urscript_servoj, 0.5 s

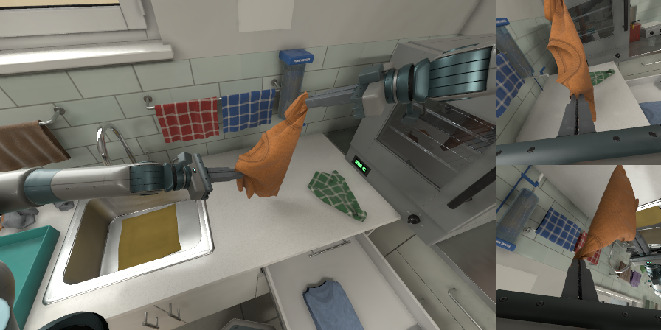R joints 142 42 -144 121 42 2 -119, 627 -88 1391, 49 74 -47, -87 45 -20, 3. L joints 61 62 -82 136 28 -29 35, 539 98 1176, 54 -74 -41, -84 -53 -16, 3. Torso joints 901. Base. Head 8 45. Camera 136 12 1628, 70 10 -71, 14 -99 0
servoj([2.4698, 0.7303, -2.5142, 2.1172, 0.7383, 0.0284, -2.0841]) # right
rq_move(250) # right
servoj([1.0652, 1.0789, -1.4248, 2.3801, 0.4875, -0.5128, 0.6072]) # left
rq_move(249) # left
set_torso([0.901])
set_base([0.000, 0.000, 0.0000])
set_head([0.1389, 0.7841])

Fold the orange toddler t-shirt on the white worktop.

servoj([2.4217, 0.7239, -2.5722, 2.0094, 0.0226, 0.1139, -1.4354]) # right
rq_move(244) # right
servoj([1.3544, 1.0691, -1.4473, 2.4617, 0.7602, -0.8070, 0.5416]) # left
rq_move(245) # left
set_torso([0.902])
set_base([0.000, 0.000, 0.0001])
